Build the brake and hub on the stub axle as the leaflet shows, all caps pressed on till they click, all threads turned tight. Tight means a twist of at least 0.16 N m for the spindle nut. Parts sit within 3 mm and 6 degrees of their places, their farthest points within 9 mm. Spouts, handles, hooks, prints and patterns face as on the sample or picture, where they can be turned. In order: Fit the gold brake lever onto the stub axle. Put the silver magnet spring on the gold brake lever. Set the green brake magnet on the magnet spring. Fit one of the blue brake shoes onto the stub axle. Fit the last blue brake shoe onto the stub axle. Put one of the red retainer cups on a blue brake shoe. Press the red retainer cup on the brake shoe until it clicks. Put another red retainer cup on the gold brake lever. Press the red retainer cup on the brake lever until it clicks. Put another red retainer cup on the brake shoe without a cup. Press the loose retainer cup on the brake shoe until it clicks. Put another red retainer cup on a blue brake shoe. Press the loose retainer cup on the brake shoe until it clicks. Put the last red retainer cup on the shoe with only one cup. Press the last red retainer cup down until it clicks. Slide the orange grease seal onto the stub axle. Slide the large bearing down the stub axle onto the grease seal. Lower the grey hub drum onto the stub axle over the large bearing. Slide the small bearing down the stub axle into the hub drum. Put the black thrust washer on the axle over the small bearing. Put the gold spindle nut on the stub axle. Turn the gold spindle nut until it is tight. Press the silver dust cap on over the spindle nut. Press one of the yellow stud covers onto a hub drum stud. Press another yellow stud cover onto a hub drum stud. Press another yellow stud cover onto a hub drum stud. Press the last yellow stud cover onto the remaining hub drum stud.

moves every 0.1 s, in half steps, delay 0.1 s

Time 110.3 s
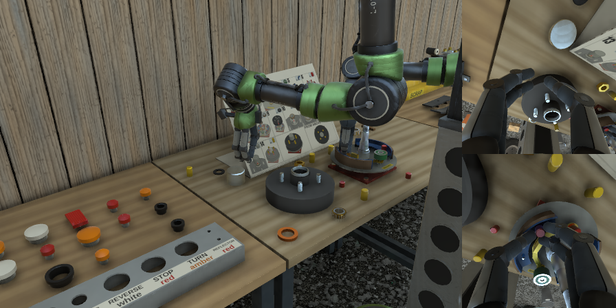C525 R583635542498600507531494595007t500486644i512516647m488506645e667564520 L508623512500600499549501587015t500517646i512484646m488484646e573565453

Rt500496501
Ri500499500
Rt500496501
Rt500495501
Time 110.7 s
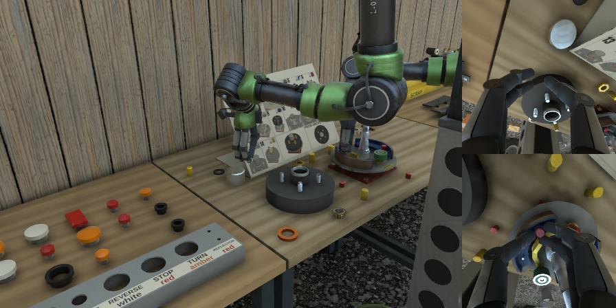C525 R583635542498600507531494595009t500486644i512516647m488508646e667564520 L508623513500600499549501587015t500517646i512484646m488484646e573565453

hold
hold
Rt500495502
Rt500495502
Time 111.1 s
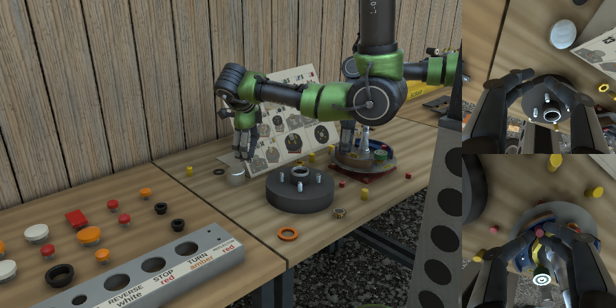C525 R583635542498600507531494595010t500485644i512515647m488508646e667564520 L508623513500600499549501587015t500517646i512484646m488484646e573565453

Rt500494502
hold
hold
hold
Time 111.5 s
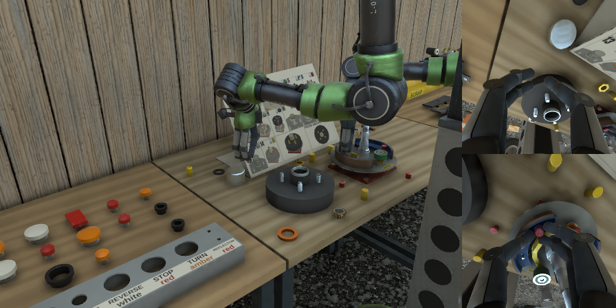C525 R583635542498600507531494595010t500484644i512515647m488508646e667563520 L508623513500600499549501587015t500517646i512484646m488484646e573565453

R499486497
R500474500
R500468504497500501500
R500472512494500499500
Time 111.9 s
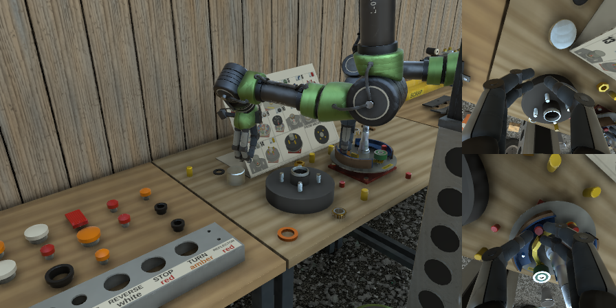C525 R583632542498600507531494595014t500480645i512515647m488508646e667563520 L508623512500600499549501587015t500517646i512484646m488484646e573565453

R503484523489502498500t500501500m500504500
R504492528488500497500t500504500m500507501
R504500524490500496500
R502506515494500499500
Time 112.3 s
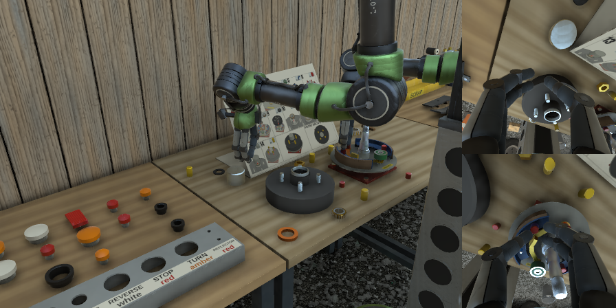C525 R583630545499600501532499595015t500482646i512515647m488513646e664564519 L507623512500600499549501587015t500517646i512484646m488484646e573565453

R501512506m500502500
R503518499
R501530498m500501500
R503542499
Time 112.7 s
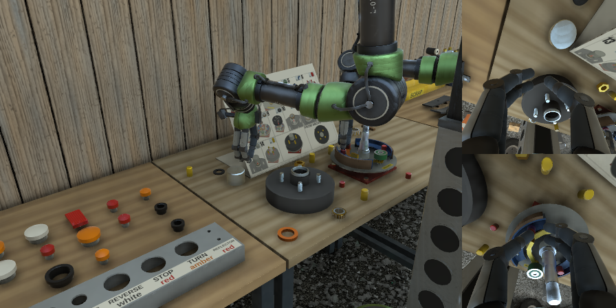C525 R583631546499600500532500595014t500484645i512515647m488515646e663564520 L507623512500600499549501587015t500517646i512484646m488484646e573565453

R503542499501500498500
R505540503t500497502
Rt500495504
Rt500493505
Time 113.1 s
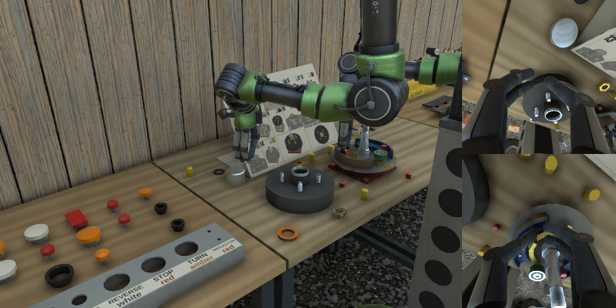C525 R582633545499600499531502595010t500488642i512515647m488515646e662564520 L508623511500600499549501587015t500517646i512484646m488484646e573565453

Rt500492506
Rt500491507
R506534509t500490507
R505522508t500489507
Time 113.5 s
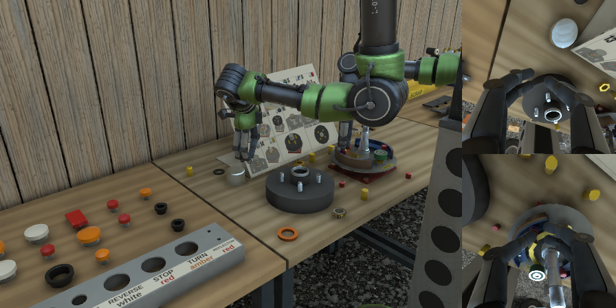C525 R582632545499600498531502595010t500488642i512515647m488515646e662564520 L508623512500600499549501587015t500517646i512484646m488484646e573565453

R505508508t500488507
R506480506t500488507
R503450502t500488506
R502416497503500499500
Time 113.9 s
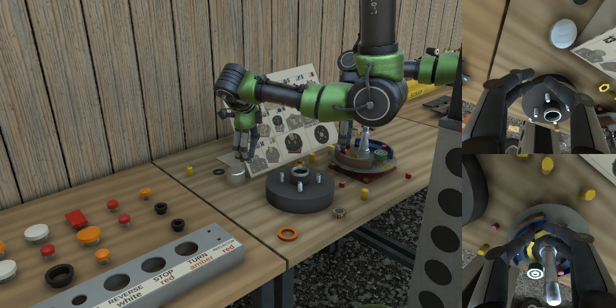C525 R583631546500600499532501595017t500481648i512515647m488515646e662565520 L508623512500600499549501587015t500517646i512484646m488484646e573565453

R500386493502500501500t500501499
R501374491499500502500t500506496
R501378491t500507496
R500400496497500501500
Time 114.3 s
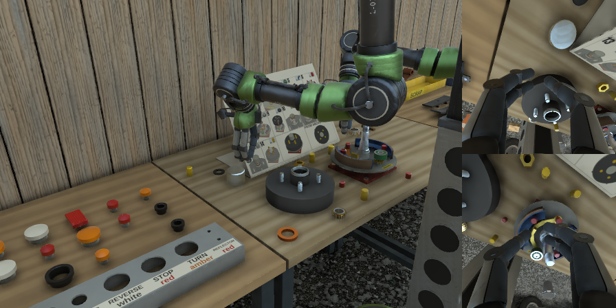C525 R583612545499600499532501595017t500481647i512515647m488515646e663564520 L508623512500600499549501587015t500517646i512484646m488484646e573565453

R499426497
R501456498
hold
hold
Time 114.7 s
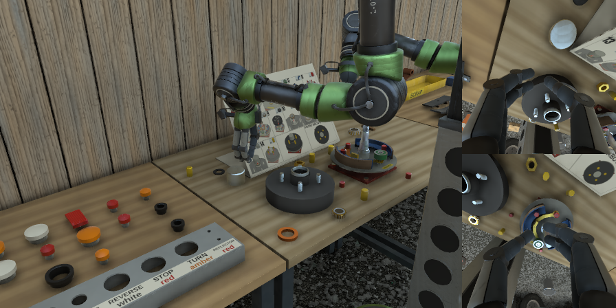C525 R582603545499600498532502595016t500483646i512515647m488515646e662564520 L507623513500600499549501587015t500517646i512484646m488484646e573565453

hold
hold
hold
hold
B496495504
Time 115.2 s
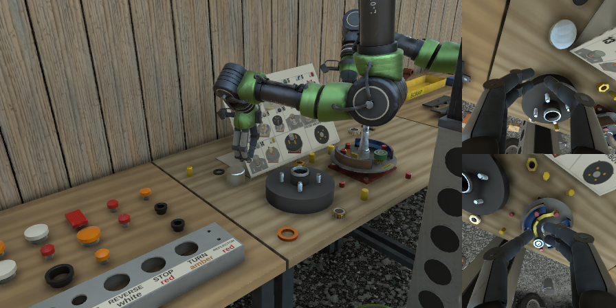C525 R582602545499600498532502595016t500483646i512515647m488515646e662564520 L507623512500600499549501587015t500517646i512484646m488484646e573565453

B490487511
B482476520
R513498498501500503500 L511494497502500501500 B475467527
L514494499 B469459533
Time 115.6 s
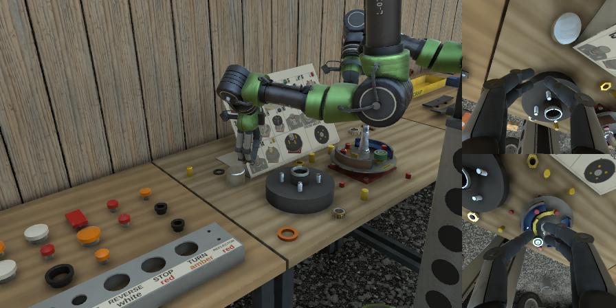C525 R587603544500600498528502596016t500483646i512515647m488515646e671564522 L513624508500600499546501589015t500517646i512484646m488484646e585565451

L512496500 B464452538
B461448542
B460445545
B460445545
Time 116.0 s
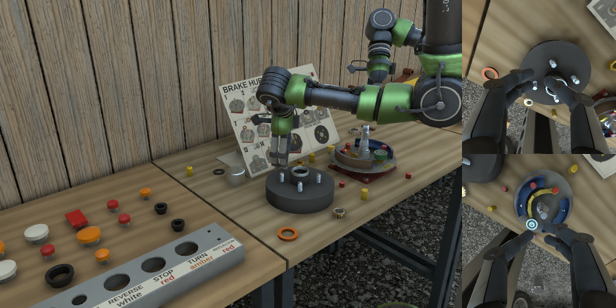C525 R606602541498600498517502599016t500483646i512515647m488515646e691564530 L537623497500600500536500593015t500517646i512484646m488484646e614565449

B461446544
B463450541
R500500500 B467455537
B472463531
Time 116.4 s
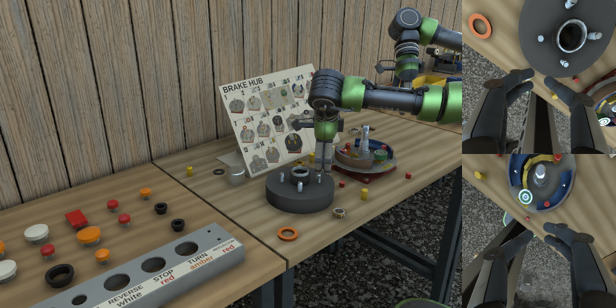C525 R623602541499600498506502600016t500483646i512515647m488515646e706564537 L559623490500600500525500597015t500517646i512484646m488484646e637565449

B478471524
B485480516
B492490508
hold
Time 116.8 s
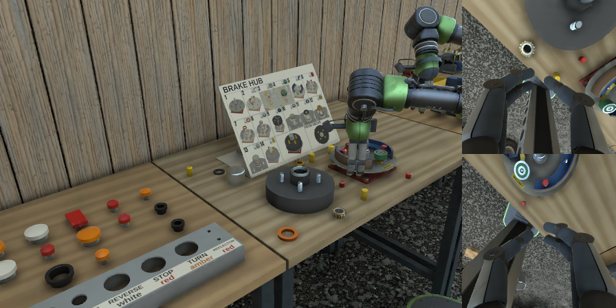C525 R636602542498600498499502600016t500483646i512515647m488515646e718564544 L575622486499600500518500598015t500517646i512484646m488484646e656565452

hold
hold
hold
hold
